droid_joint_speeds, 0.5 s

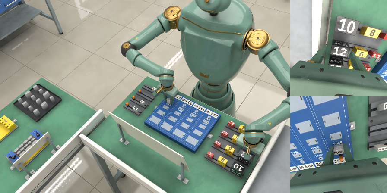R joints 82 31 -91 115 106 -105 121, 398 -95 54, -1 0 -100, -6 -100 0, 29. L joints 67 60 -61 88 110 -110 56, 509 407 74, -1 0 -100, -6 -100 0, 73. Torso joints 293. Base. Camera 1229 506 1333, -47 -44 -76, -57 81 -12

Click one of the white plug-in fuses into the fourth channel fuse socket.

[-0.08, 0.00, 0.03, -0.02, -0.05, -0.02, -0.02, 1.00, -0.04, -0.02, 0.00, -0.03, -0.06, 0.06, -0.04, 0.34, -0.001, 0.000, 0.000, 0.000]
